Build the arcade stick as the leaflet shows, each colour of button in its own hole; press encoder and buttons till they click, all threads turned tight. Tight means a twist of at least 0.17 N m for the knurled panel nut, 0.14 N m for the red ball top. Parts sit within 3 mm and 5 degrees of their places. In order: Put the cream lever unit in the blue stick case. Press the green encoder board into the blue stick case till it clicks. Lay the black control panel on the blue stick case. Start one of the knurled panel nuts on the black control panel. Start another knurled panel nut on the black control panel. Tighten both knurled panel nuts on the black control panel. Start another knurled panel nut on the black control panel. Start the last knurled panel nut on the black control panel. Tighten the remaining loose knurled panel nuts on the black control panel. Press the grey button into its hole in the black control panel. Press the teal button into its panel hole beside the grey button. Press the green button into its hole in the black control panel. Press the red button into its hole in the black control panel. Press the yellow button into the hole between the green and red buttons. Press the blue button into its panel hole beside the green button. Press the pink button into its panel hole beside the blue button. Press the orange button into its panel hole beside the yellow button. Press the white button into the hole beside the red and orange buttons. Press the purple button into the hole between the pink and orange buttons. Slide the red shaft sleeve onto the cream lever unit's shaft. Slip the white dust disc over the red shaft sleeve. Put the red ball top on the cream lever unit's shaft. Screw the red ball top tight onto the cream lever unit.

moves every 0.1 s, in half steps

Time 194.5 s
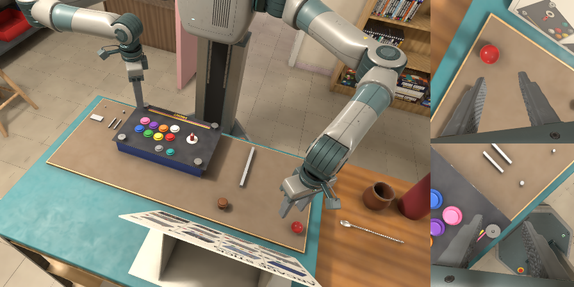C552 R442683442500600500469500595060e365622476 L569689340499600501408500460050e617609411

L561516451
L534508471
L515502487499498498500
hold
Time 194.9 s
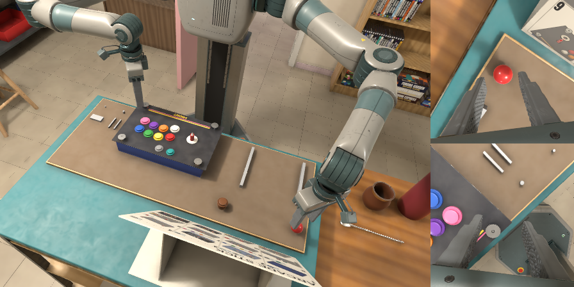C552 R442683442500600500469500595060e365622476 L575691335499600500408500460050e615611410

hold
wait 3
L497498503
hold
hold
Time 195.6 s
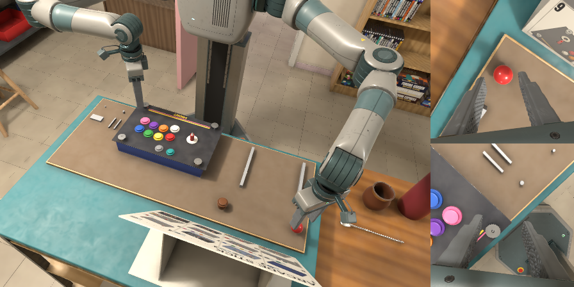C552 R442683442500600500469500595060e365622476 L575691335500600500409500459050e615610410

hold
L497508503
L497522505
L497540505
